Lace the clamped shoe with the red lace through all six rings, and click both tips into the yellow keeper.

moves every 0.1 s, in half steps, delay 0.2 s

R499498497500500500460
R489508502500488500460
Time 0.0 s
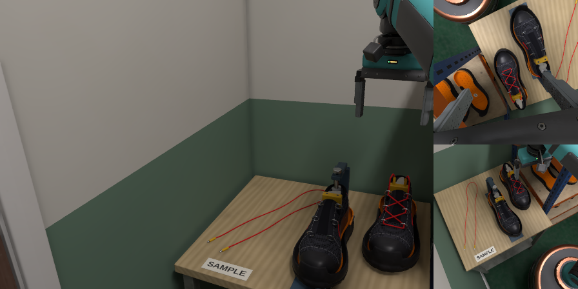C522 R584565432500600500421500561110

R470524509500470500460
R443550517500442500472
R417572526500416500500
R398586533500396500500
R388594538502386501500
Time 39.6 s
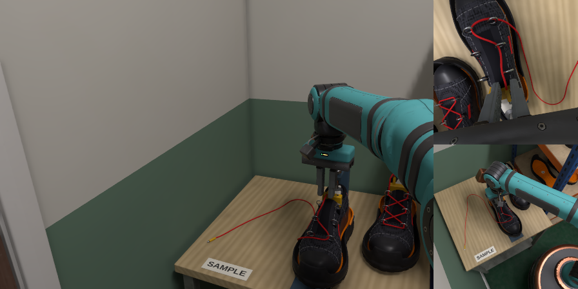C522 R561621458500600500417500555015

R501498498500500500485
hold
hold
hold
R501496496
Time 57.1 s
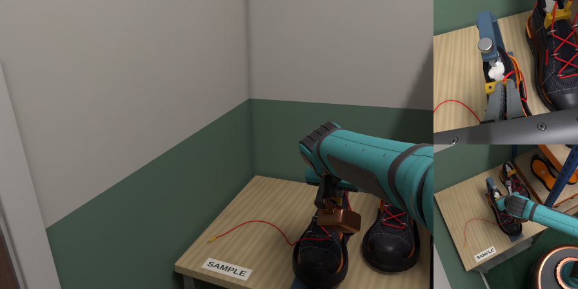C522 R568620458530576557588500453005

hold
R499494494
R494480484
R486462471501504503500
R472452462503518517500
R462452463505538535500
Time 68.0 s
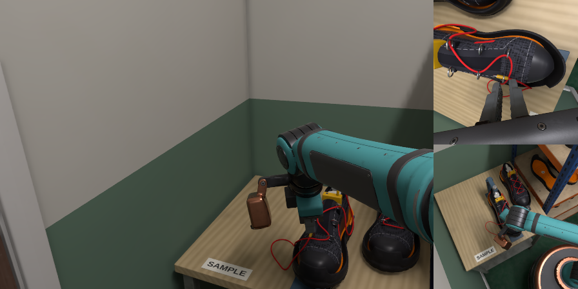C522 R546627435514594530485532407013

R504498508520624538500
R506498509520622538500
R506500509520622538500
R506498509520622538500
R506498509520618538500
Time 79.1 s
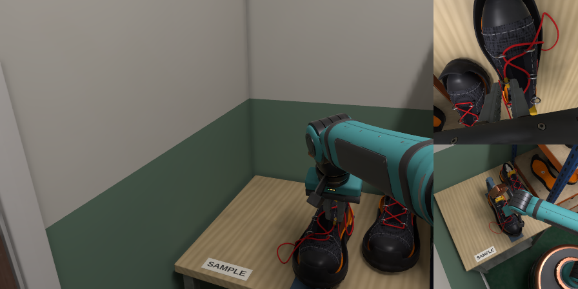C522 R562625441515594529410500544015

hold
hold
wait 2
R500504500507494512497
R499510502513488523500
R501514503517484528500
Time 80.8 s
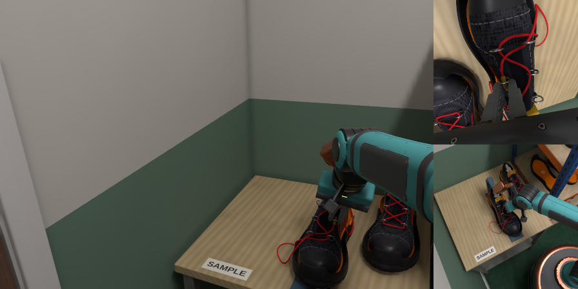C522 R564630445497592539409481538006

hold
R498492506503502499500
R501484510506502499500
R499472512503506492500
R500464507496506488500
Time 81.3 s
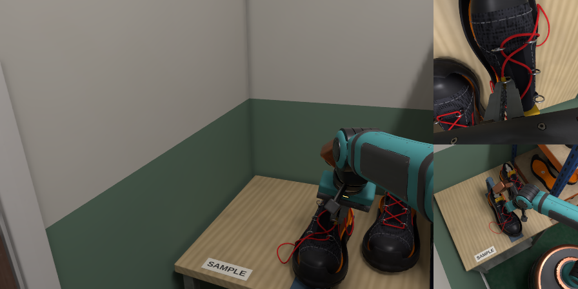C522 R564629445497592540409481537005

R493454514483502482500
R486446532473494482500
R481448557468480486500
R485464579467472492500
R499484581476474496500
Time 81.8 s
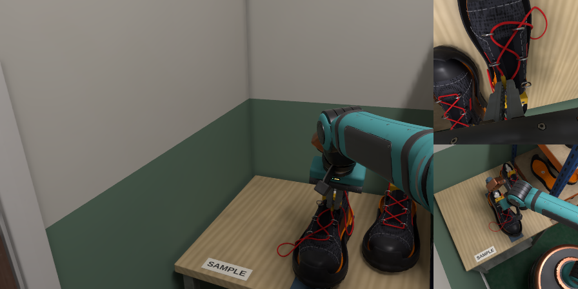C522 R563621449507595532408494538005

R509498569486484500500
R513508542
R509510518
R505508503
hold
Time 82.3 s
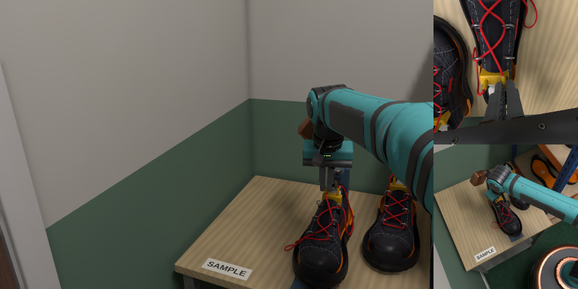C522 R563619464505598519403500526005

R501500498
R501498498500500500510
R501498498500500500508
hold
hold
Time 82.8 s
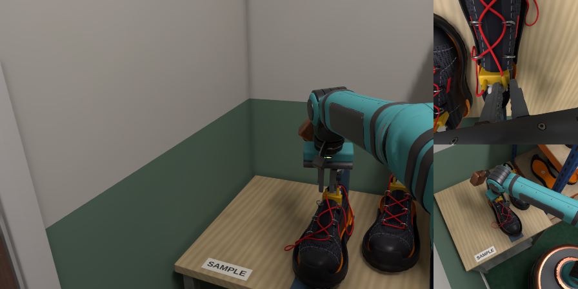C522 R563621464505598519403500526015

R499496494500500500504
R497494483489500502500
R493492471477500506500
R492494466470500509500
R492496466470500509500
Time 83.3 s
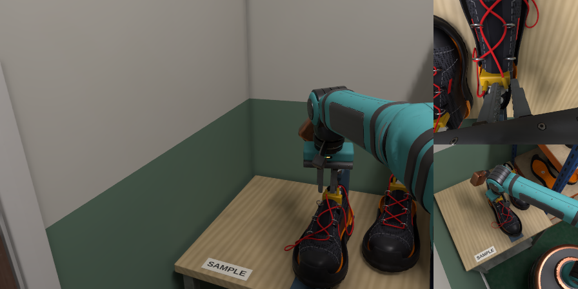C522 R563620463505599516403500526017

R493496474479500505500
hold
hold
hold
hold
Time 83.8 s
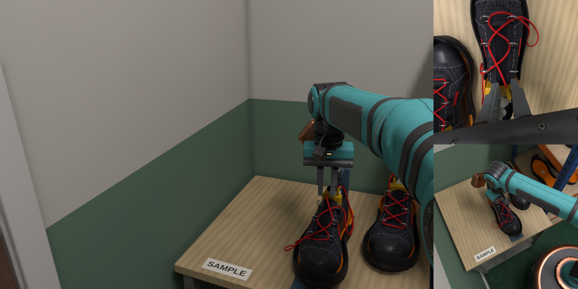C522 R562620458500600500403500526017

R499504497500498500497
R501508496499496502497
hold
R501502498500496500500
hold
R499498497
hold
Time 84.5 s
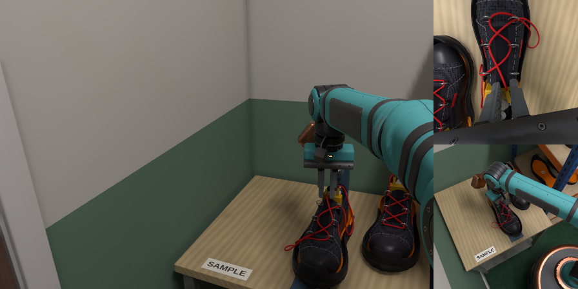C522 R562621458500600500403500524014

R501498496500500500486
hold
hold
hold
R499496497
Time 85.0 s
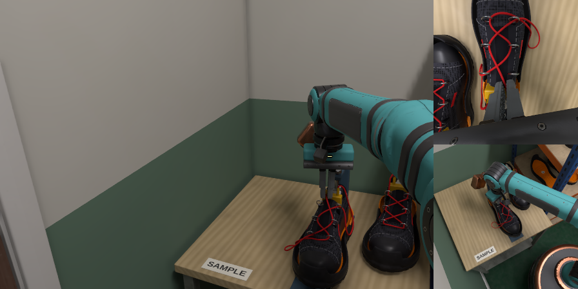C522 R561621458500600500403500523005

R495486489502502501500
R488478478503506499500
R476480453506514499500
R466492436507524497500
R461508435508528498500
R465520448508526498500
R475530473507520497500
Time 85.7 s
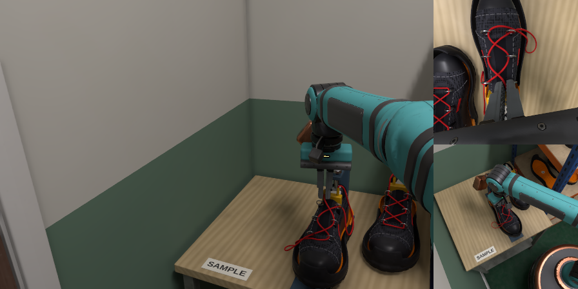C522 R558619452501600502405500530005

R484532492504514498500
R492524502
hold
hold
hold
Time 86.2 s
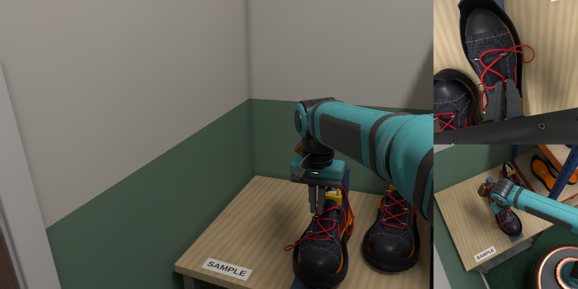C522 R553625446503600506410500543005

R502496504504504498500
R504498512508510496500
R505498518514516493500
R505500518517520492500
R506498516514518493500
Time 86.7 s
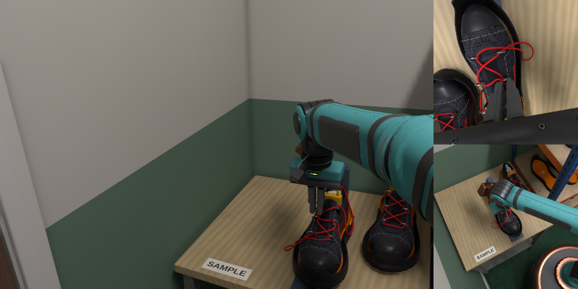C522 R553625448505600508411500546005

R507498514511516495500
R509498516504512498500
R508498513500510500500
R506496509
R503496502
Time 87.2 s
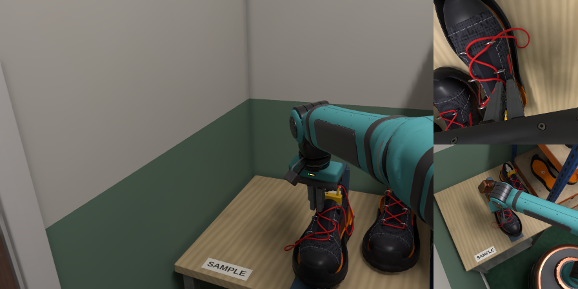C522 R555626452510598515418500557005

R501496498500502500500
R499498497500502500510
R499498497500502500507
R501498498500500500500
hold
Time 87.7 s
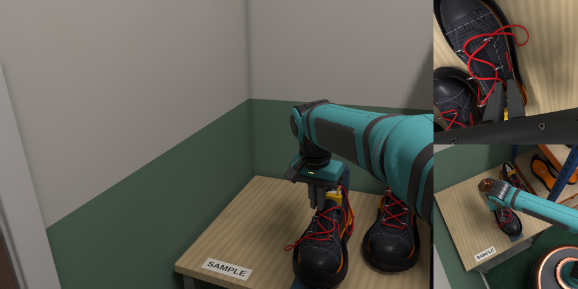C522 R555626453510598514419500559015

R501494496
R499486494
R497476491
R495470489
R497470491501498498500
R506474506512490493500
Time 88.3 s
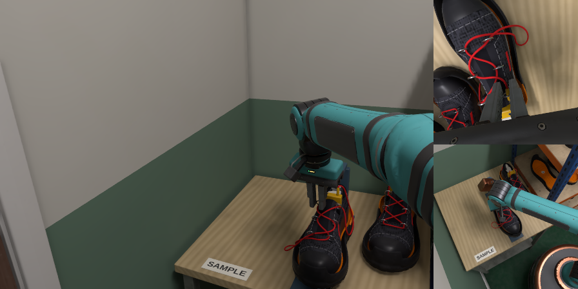C522 R555624452510598514419500559012

R514480522521482487503
R520488531524478485500
R520496528522480486500
R514500519
R506500509508494496500
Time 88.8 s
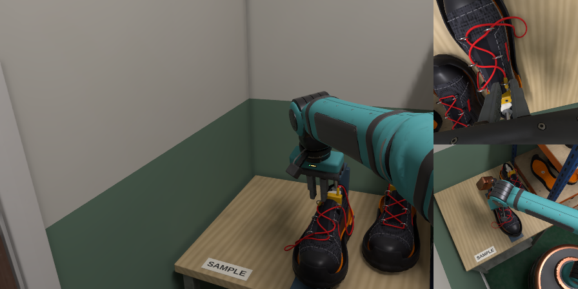C522 R556620455514596523415500552015

R503498502
hold
hold
hold
hold
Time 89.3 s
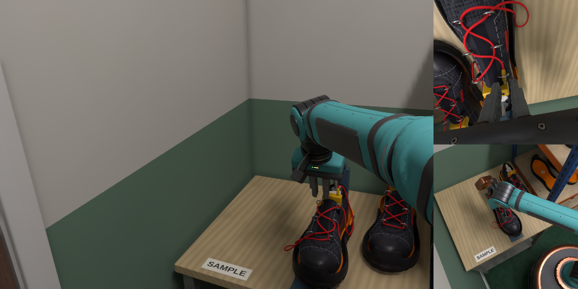C522 R558620457516594530412500547015

R501508498493504488500
R504520501488508478500
R503526502488508478500
R505520503493506486500
R504510498
hold
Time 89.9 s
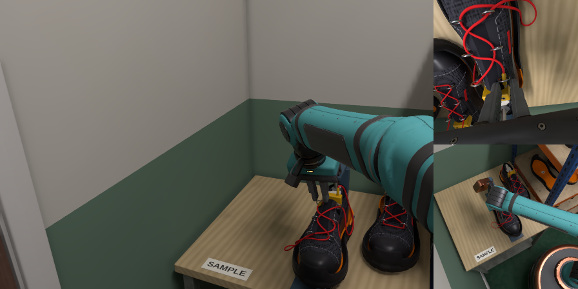C522 R559623458527593524414511550015

hold
R501498498500500500485
hold
hold
R499496497
hold
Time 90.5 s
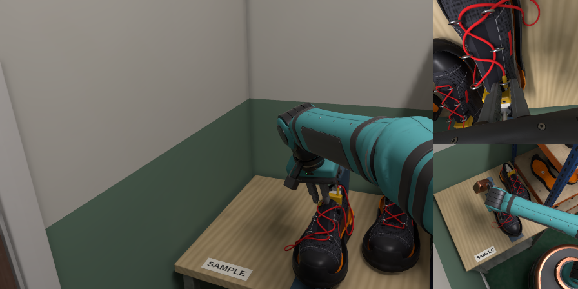C522 R559625458528593523415513550015

hold
hold
hold
R503496495501500498500
R503492495509498494500
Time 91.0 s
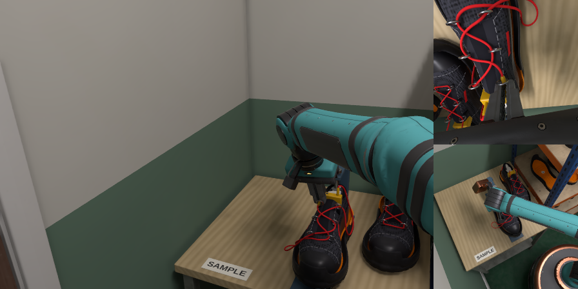C522 R558625459528593524415513550005

R505486496517498490500
R505484496524496485500
R503484499526496486500
R502484504523496491500
R504484508513496502500
